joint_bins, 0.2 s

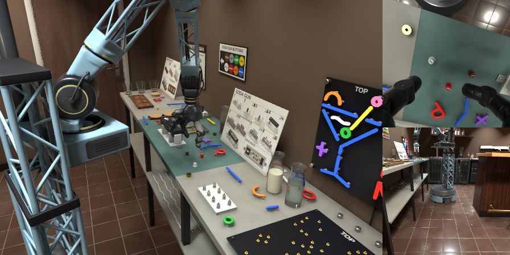R joints 29 36 32 130 -47 24 -42, 544 -13 1024, 1 1 -100, 12 99 1, 64, tips 0 -53 176, 30 125 157, 0 34 162, -30 125 157. Torso joints 682. Base. Camera -242 -886 1554, 62 69 -37, 74 -67 0

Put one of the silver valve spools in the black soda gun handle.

143 124 116 134 135 118 138 78 128 133 122 128 128 128 128 123 128 128 128 128 128 128 128 128
